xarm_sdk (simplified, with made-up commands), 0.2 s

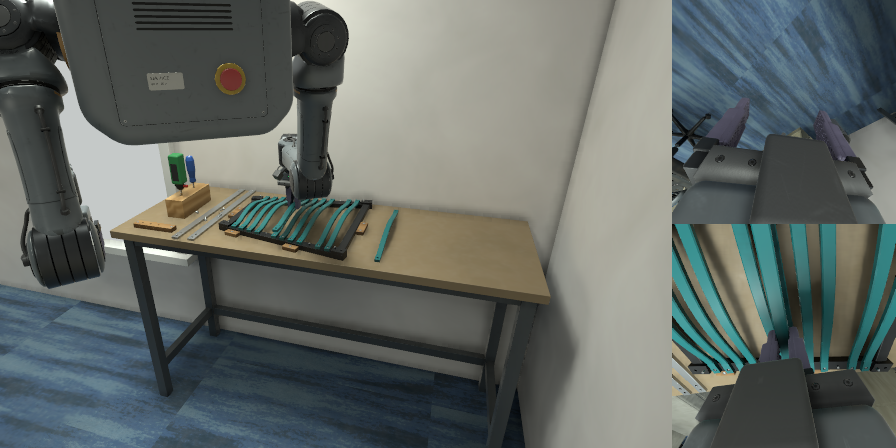R 495 -322 87, 0 0 -100, -63 -78 0, 16. L 259 294 133, 0 0 -100, 0 -100 0, 94. Base. Camera -797 54 641, 84 -34 -42, -38 -93 0
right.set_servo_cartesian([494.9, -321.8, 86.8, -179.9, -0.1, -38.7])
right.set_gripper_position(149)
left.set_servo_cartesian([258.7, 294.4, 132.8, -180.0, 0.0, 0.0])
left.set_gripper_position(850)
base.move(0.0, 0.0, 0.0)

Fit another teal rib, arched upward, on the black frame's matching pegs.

right.set_servo_cartesian([512.0, -282.5, 87.9, -179.9, 0.0, -38.3])
right.set_gripper_position(3)
left.set_servo_cartesian([259.1, 294.2, 132.8, -180.0, 0.0, 0.0])
base.move(0.0, -0.1, 0.0)
